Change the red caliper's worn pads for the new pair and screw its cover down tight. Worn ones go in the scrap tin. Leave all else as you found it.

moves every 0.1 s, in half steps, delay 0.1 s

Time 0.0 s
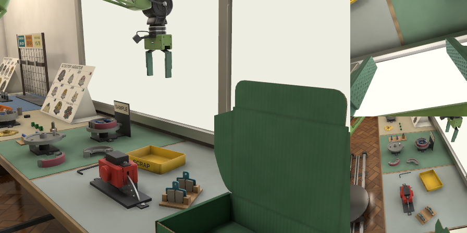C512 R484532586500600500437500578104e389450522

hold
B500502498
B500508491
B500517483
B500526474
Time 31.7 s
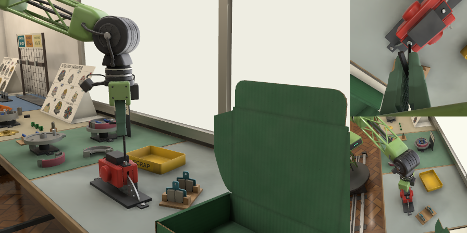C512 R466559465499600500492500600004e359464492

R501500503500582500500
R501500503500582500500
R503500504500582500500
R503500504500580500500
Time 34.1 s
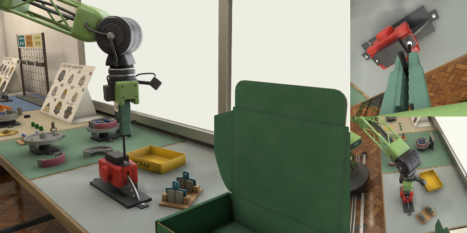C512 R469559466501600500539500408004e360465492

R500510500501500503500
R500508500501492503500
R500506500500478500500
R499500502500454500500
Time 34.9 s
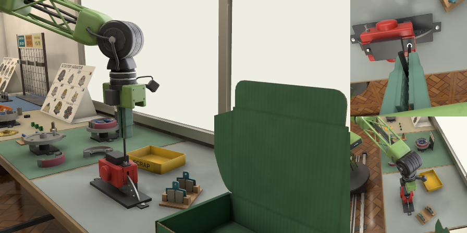C512 R469561467500600500576500436004e361466492

R497500501499424502500
R497500501500422500500
R496500500503420499500
R496500500500420500500
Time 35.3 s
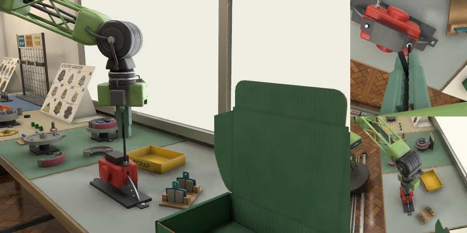C512 R468561467500600500598500481004e360465492

R497500498499420502500
R497500498500418500500
R497500498501418498500
R497500498498422499500
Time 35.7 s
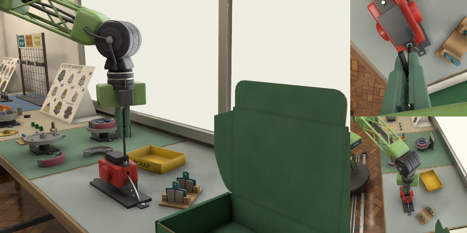C512 R467561467499600500591500540004e360465492

R499500497499424502500
R499500497500422500500
R499500497501420498500
R499500497501420498500
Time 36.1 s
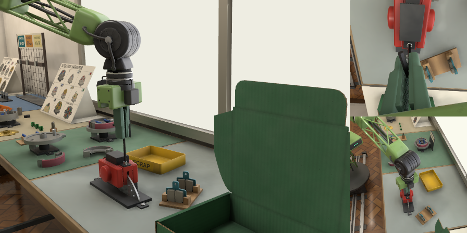C512 R467561466499600500547500588004e359465492

R500500496500420500500
R502500497500418500500
R502500497500418500500
R502500497500422500500
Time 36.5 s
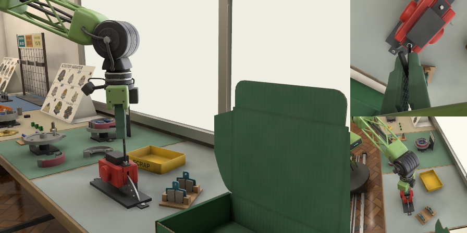C512 R466561465500600500496500600004e359465491

R502500497501424498500
R504500497501422498500
R504500497500420500500
R504500497498420499500
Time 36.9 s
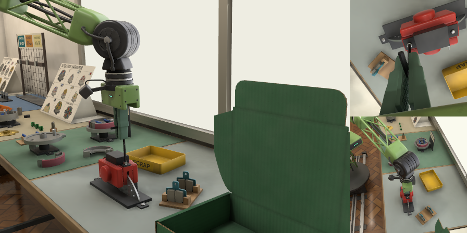C512 R467561464500600500435499576004e360465491

R504500500501418498500
R504500500501418498500
R504500500500420500500
R504500500500422500500
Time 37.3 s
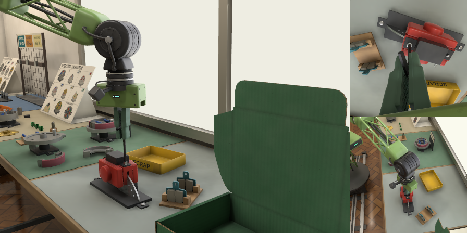C512 R468561464500600500403500525004e360466491

R504500500501424498500
R503500502501422498500
R503500502500420500500
R503500502500420500500
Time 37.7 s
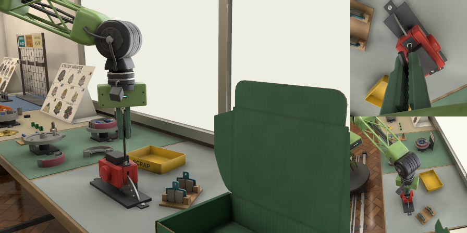C512 R468561464500600500403500474004e360466491

R503500502502422501500
R503498504500436500500
R501498503500456500500
R502494501501486498500
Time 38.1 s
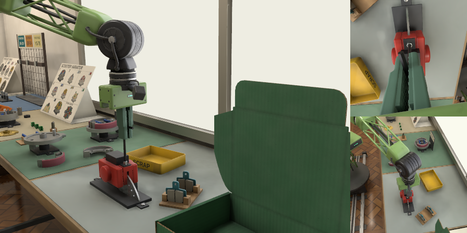C512 R469561465499600500437499422004e361467491

R500492500503508499500
R500490500500510500500
R500490500
R500494500
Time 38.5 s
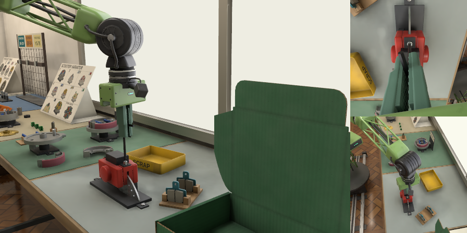C512 R469560465500600500440500420004e361466491

hold
hold
hold
R500500500500520500500
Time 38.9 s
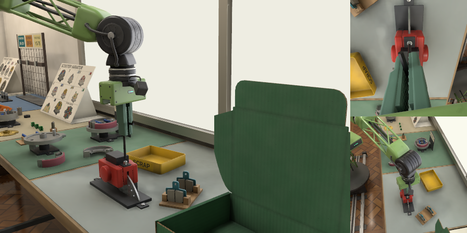C512 R469559465500600500440500420004e360466491

R498500499500540500500
R497500498500560500500
R497500496500574500500
R497500498500580500500
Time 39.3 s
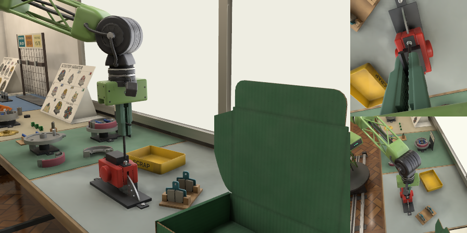C512 R469559464500600500416500446004e360466491

R497500498500580500500
R496498500500580500500
R496500500500582500500
R495500502500582500500
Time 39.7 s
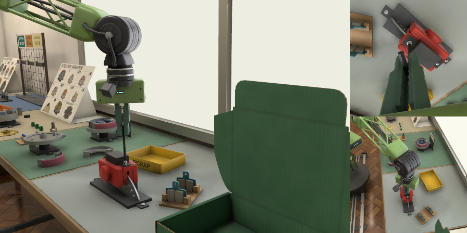C512 R468559464500600500400500503004e360465491

R495500502500582500500
R496502503500580500500
R496500503500580500500
R496500503500582500500
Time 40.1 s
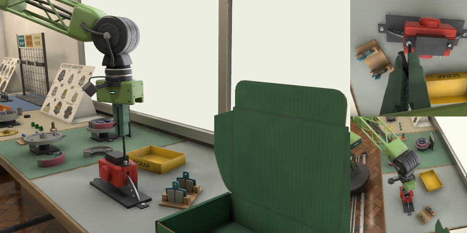C512 R467559464500600500420500560004e359464491

R496500503500582500500
R498500503500582500500
R500498504500582500500
R500500504500580500500
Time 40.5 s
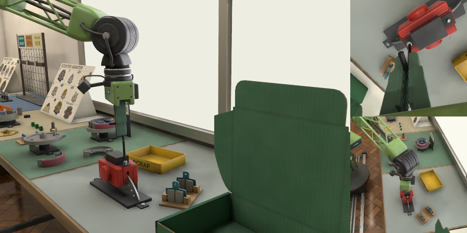C512 R466559465500600500469500595004e358464492

R500500504500580500500
R500500504500582500500
R500500504500582500500
R502500505500582500500
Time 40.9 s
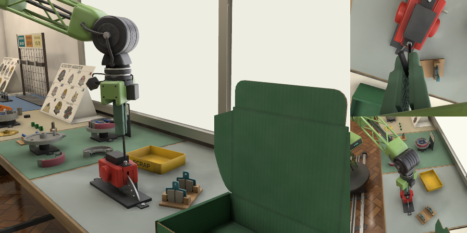C512 R466559466500600500530500596004e358463492

R503500504500582500500
R503500502500580500500
R503500502501580498500
R503498502501582498500
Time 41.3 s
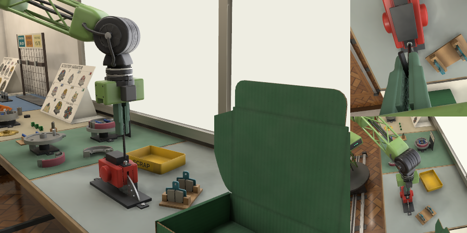C512 R467559467500600500579500562004e359464493

R503500502500582500500
R504502500500582500500
R504500500500582500500
R504498500500580500500
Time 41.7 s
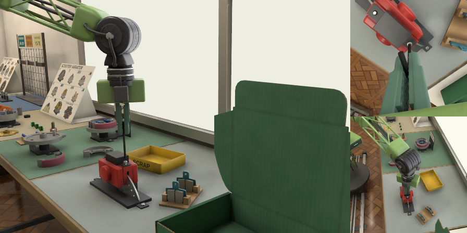C512 R468559467500600500600500504004e359464493

R504500500500580500500
R505502498500582500500
R504500497500582500500
R504500497500582500500
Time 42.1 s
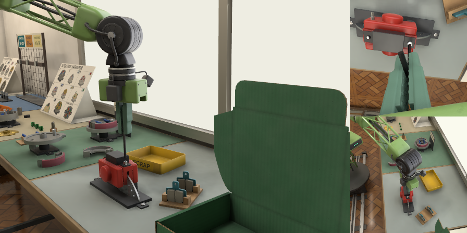C512 R469559467500600500584500446004e360465493

R502498497500578500500
R502500497500566500500
R502500497500550500500
R501498498500526500500
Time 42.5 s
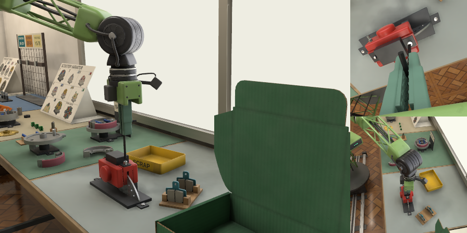C512 R469559466500600500545500411004e361466492

R500500500500508500500
hold
hold
R500502500
R500504500
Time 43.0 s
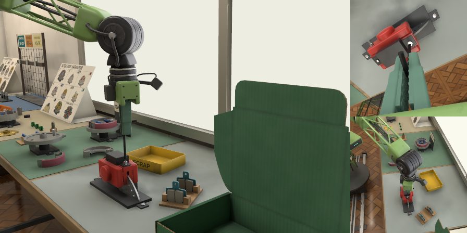C512 R469559466500600500539500408004e361466492

R500508500
R500508500
R500508500500492500500
R498506499500478500500
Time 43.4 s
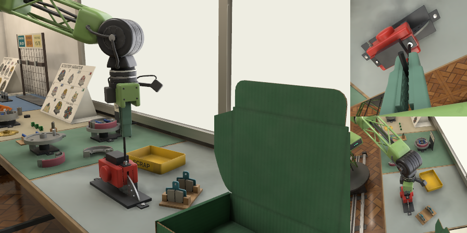C512 R469560466500600500539500408004e361466492

R497502501500454500500
R498500503500432500500
R498502503500422500500
R496502503500420500500
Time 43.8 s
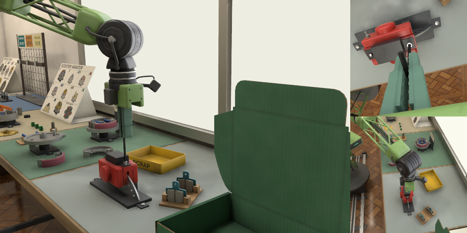C512 R469561466500600500566500425004e361466492

R496502503502422501500
R496502503502424501500
R497502501500424500500
R496502500500420500500
